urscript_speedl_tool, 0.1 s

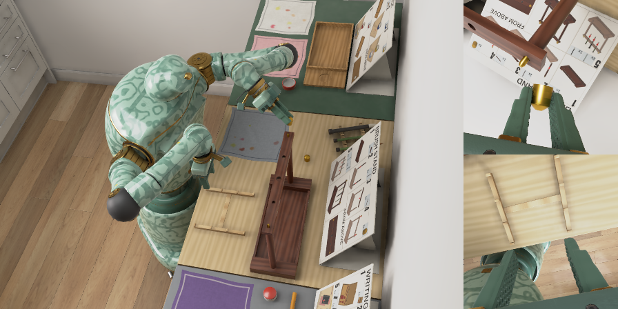R -237 1387 963, 0 100 0, -24 1 -97, 52. L 31 1292 1111, 64 60 -47, 30 37 88, 20. Base. Camera 1627, -9 79 60, 99 12 0

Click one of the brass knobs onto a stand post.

speedl(in_tool([0.000, 0.000, 0.000, 0.00, 0.00, 0.00]), a=5) # right
rq_move(133) # right
speedl(in_tool([-0.023, -0.061, -0.004, 0.20, -0.18, 0.68]), a=5) # left
rq_move(255) # left
set_base([0.000, 0.000, 0.00])
